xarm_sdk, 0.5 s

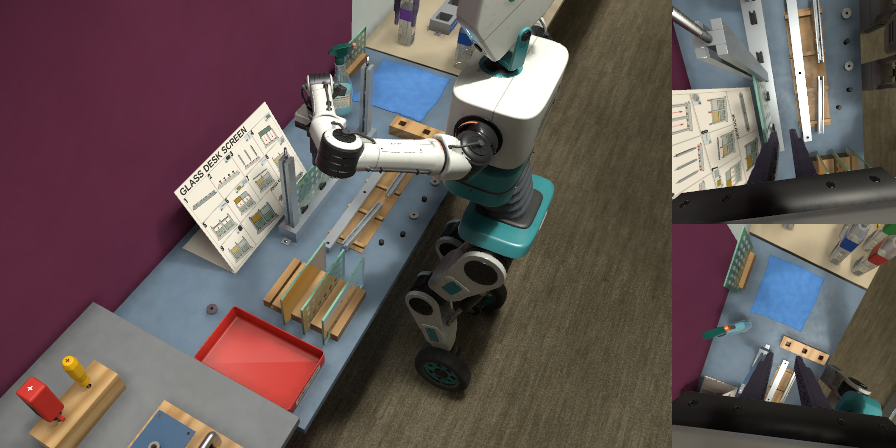R 439 -291 1118, 0 0 -100, -97 -25 0, 39. L 444 220 957, 1 0 -100, -100 1 -1, 22. Base. Camera -170 1227 2108, 31 -56 -77, -87 -48 -1
right.set_servo_cartesian([439.4, -290.7, 1117.7, 179.9, 0.3, -75.4])
right.set_gripper_position(258)
left.set_servo_cartesian([443.9, 220.3, 956.5, -179.3, 0.2, -90.4])
left.set_gripper_position(144)
base.move(0.0, 0.0, 0.0)

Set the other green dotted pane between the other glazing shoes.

right.set_servo_cartesian([439.6, -290.7, 1117.8, 179.9, 0.2, -75.4])
left.set_servo_cartesian([349.0, 300.4, 948.7, -179.9, 0.3, -90.3])
left.set_gripper_position(211)
base.move(-0.2, 0.0, 0.0)
